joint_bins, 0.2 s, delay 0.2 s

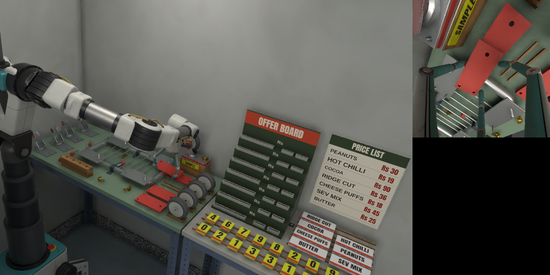R joints 43 74 -60 83 -90 65 -3, 498 -446 39, 13 18 -98, -99 -9 -14, 94, tips 0 -53 200, 46 27 199, -47 27 199. Torso joints 422. Base. Camera -736 -1220 981, 81 38 -45, 49 -86 13

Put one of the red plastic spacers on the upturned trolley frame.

128 128 128 128 128 128 128 119 128 135 128 122 125 128 134 125 128 128 128 128 128
